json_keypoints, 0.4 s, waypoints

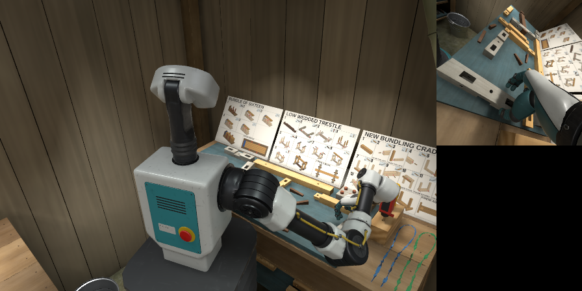R 462 -408 81, 0 0 -100, 45 89 0, 53, tips 15 13 124, 24 80 125, 6 80 125, -10 40 66, -22 39 59. Base. Camera -611 -391 960, 80 38 -47, 40 -91 -7
{"arm": {"points": [461.5, -407.6, 201.4, 445.2, -440.1, 81.4, 478.0, -375.4, 81.3], "thumb": [15.1, 12.9, 124.4], "index": [24.1, 80.5, 125.4], "middle": [6.4, 80.5, 125.4], "ring": [-9.9, 40.4, 66.0], "little": [-21.7, 39.1, 59.0]}, "base": [0.0, 0.0, 0.000]}

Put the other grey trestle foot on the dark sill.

{"arm": {"points": [460.5, -409.8, 170.1, 445.0, -442.3, 50.0, 477.4, -377.4, 50.2], "thumb": [15.0, 12.1, 124.4], "ring": [-10.0, 40.3, 66.1], "little": [-21.4, 39.1, 59.1]}, "base": [-0.2, -0.2, -0.001]}
